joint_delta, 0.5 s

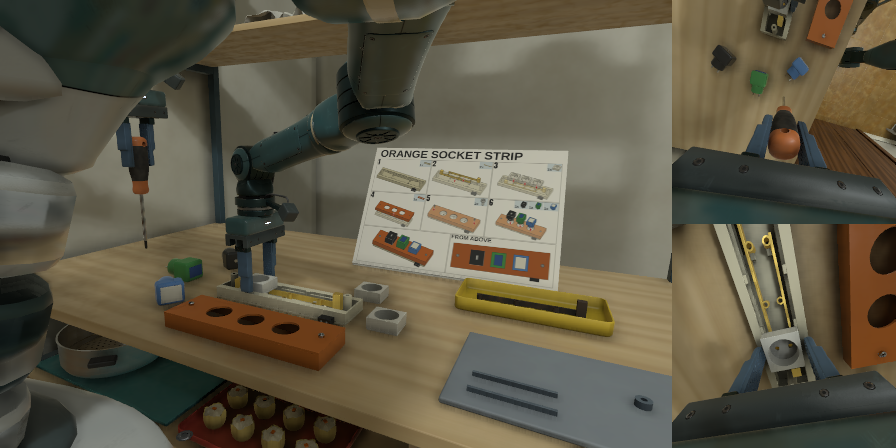R joints 72 -8 -98 48 80 -75 -19, 502 66 33, -1 -2 -100, -98 21 1, 55. L joints 102 55 -101 98 97 -87 123, 478 281 245, 0 -2 -100, -99 15 0, 33. Torso joints 451. Base. Camera -140 -244 281, 95 24 -20, 25 -97 1

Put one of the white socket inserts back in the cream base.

R518514510535502481516506 L500500500500500500500467 B500500500
